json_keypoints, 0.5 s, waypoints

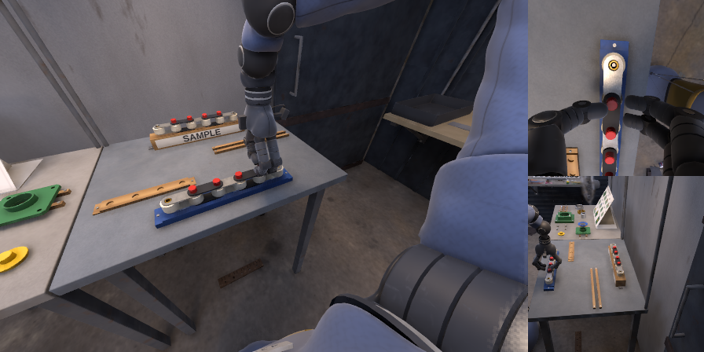R 504 -204 80, -4 3 -100, -100 -1 4, 23, tips 0 -23 159, 15 22 160, -15 22 160. Base. Camera 131 -42 385, 69 -33 -64, -43 -90 0
{"arm": {"points": [508.2, -207.7, 199.8, 525.1, -204.1, 79.1, 482.6, -204.5, 80.7], "thumb": [0.0, -23.4, 158.8], "index": [15.2, 21.7, 160.3], "middle": [-15.2, 21.5, 160.0]}, "base": [0.0, 0.0, 0.000]}

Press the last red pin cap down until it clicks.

{"arm": {"points": [489.5, -205.4, 181.5, 510.6, -203.9, 61.4, 467.7, -204.7, 61.5], "thumb": [0.0, -23.6, 158.8], "index": [15.2, 22.2, 160.2], "middle": [-15.2, 21.7, 159.9]}, "base": [0.1, 0.1, 0.000]}
